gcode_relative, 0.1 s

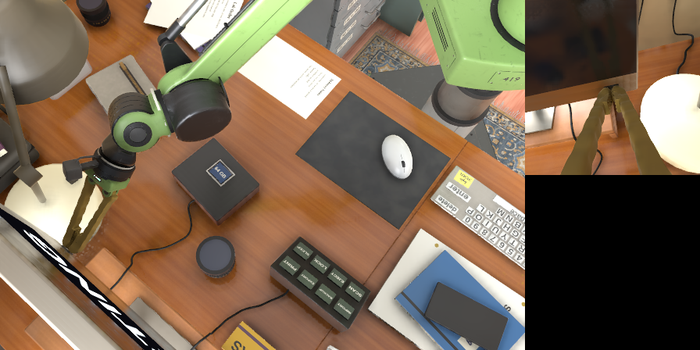R 387 -978 141, 53 -58 -62, -75 -67 -1, 0. Camera 648 -685 987, -37 6 -93, 15 99 1

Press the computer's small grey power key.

G91 G1 X-6.4 Y9.8 Z1.0
